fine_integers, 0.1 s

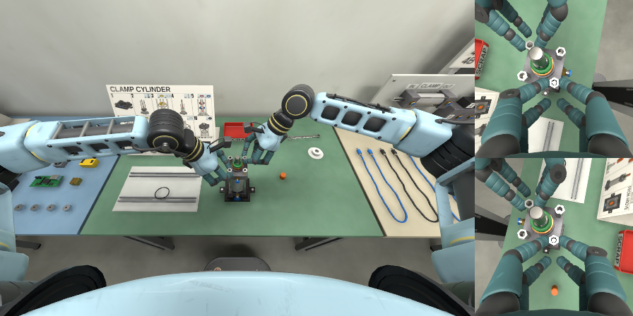R 433 -43 189, -9 45 -89, 98 20 0, 11, tips 19 -13 131, 19 14 131, -19 12 131, -19 -12 131. L 379 42 187, 9 -45 -89, -98 -20 0, 11, tips 19 14 131, 19 -14 131, -19 -12 131, -19 13 131. Base. Head 0 54. Camera 127 0 616, 58 0 -81, 0 -100 0
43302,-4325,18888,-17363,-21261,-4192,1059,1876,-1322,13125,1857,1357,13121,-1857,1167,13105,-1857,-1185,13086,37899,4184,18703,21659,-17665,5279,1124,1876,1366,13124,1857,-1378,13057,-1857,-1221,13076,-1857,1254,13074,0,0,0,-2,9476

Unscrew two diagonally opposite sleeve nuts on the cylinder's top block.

43267,-4332,18876,-17331,-21263,-4177,0,1876,78,12525,1857,-743,12121,-1857,-833,12105,-1857,815,12086,37920,4233,18778,21656,-17661,5265,0,1876,966,12924,1857,-978,12857,-1857,-721,12876,-1857,754,12874,11,-6,0,-1,9473
